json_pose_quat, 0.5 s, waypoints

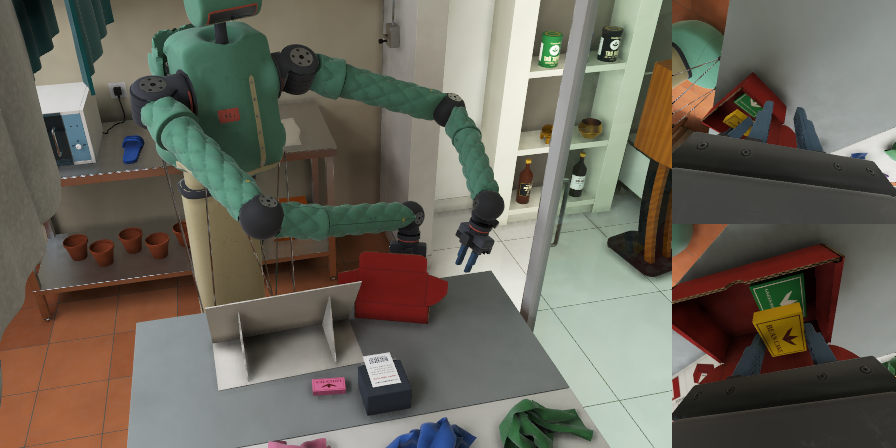R 670 272 884, 25 -21 -95, 66 75 0, 54. L 766 414 944, -7 -28 -96, 100 -5 -6, 30. Base. Camera 1891 -748 2138, -71 44 -55, 54 84 -2
{"right": {"position": [0.670, 0.272, 0.884], "rotation": [0.154, 0.348, 0.923, -0.056], "gripper": 0.054}, "left": {"position": [0.766, 0.414, 0.944], "rotation": [0.077, 0.714, 0.684, -0.126], "gripper": 0.030}, "base": [0.000, 0.000, 0.000]}

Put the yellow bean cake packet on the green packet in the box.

{"right": {"position": [0.670, 0.271, 0.825], "rotation": [0.154, 0.345, 0.924, -0.058], "gripper": 0.052}, "left": {"position": [0.767, 0.414, 0.944], "rotation": [0.078, 0.709, 0.689, -0.123]}}
